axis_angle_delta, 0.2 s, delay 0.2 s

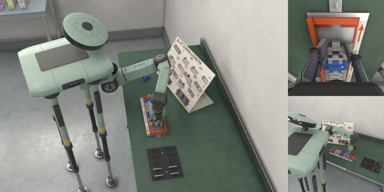R 376 -375 920, 4 14 -99, -95 30 0, 42. Base. Camera -173 -1364 2349, 29 62 -73, 90 -43 -1

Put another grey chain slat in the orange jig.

position: 0.4 0.4 -0.5; gripper: 3.4
